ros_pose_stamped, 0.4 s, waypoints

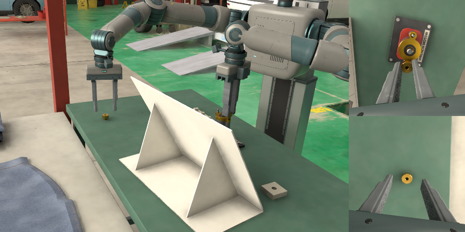R 791 -303 50, 0 0 -100, 84 -55 0, 60. L 615 142 128, 0 0 -100, -100 -2 0, 23. Camera 1553 751 564, -68 -62 -39, -69 73 5
right_pose: {position: {x: 0.7914, y: -0.3030, z: 0.0502}, orientation: {x: -0.880, y: -0.475, z: 0.001, w: 0.001}}
right_gripper: {position: 0.0600}
left_pose: {position: {x: 0.6148, y: 0.1418, z: 0.1278}, orientation: {x: -0.714, y: 0.700, z: 0.000, w: 0.000}}
left_gripper: {position: 0.0225}

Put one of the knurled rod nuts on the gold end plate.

right_pose: {position: {x: 0.7915, y: -0.3028, z: 0.0502}, orientation: {x: -0.880, y: -0.475, z: 0.001, w: 0.001}}
left_pose: {position: {x: 0.6144, y: 0.1419, z: 0.1269}, orientation: {x: -0.301, y: 0.954, z: 0.000, w: 0.000}}
left_gripper: {position: 0.0103}
